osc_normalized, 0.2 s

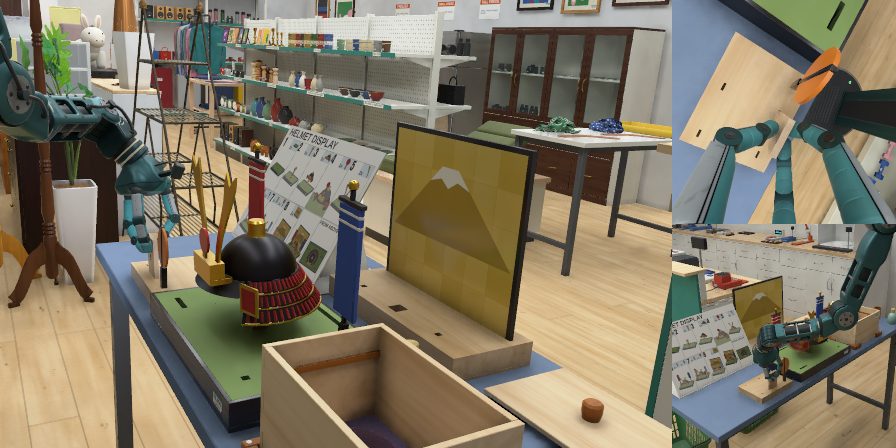R 427 139 848, -7 -34 -94, -98 20 0, 11, tips 0 -16 153, 10 6 154, -12 7 153. Base. Camera -60 -944 1208, 63 73 -26, 77 -64 5

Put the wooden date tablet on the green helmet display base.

[0.001, 0.000, 0.055, 0.000, 0.000, 0.000, 1.00, 0.000, 0.031, -0.012, -0.022, -0.018, -0.022, 0.036, -0.027, -0.016, 0.000, 0.000, 0.000]
